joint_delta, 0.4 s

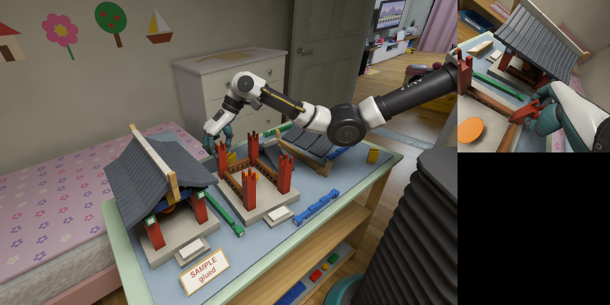R joints 50 12 73 31 -87 -32, 651 -268 146, 1 1 -100, 84 54 1, 22, tips 15 26 124, 23 63 125, 6 64 125, -10 43 56, -22 42 51. Torso joints 296. Base. Camera 541 341 545, 11 -83 -55, -99 -8 -7

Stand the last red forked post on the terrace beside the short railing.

R495499493500509496486t502520493i499490496m499491497r500500500l501499501 B500500500
